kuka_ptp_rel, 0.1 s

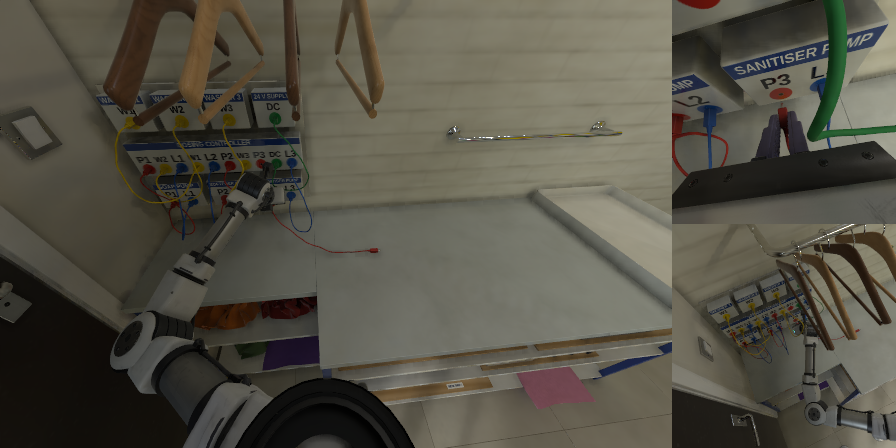R joints -61 73 73 96 -52 -69 -30, 913 145 140, 71 0 -70, 0 -100 0, 12. Torso joints 569. Base. Camera 253 -9 608, 74 -8 -67, -11 -99 0

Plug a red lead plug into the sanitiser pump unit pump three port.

PTP_REL {A1 0.76, A2 0.26, A3 -0.24, A4 -1.14, A5 -0.15, A6 0.21, A7 0.32}
GRIP(0.0)
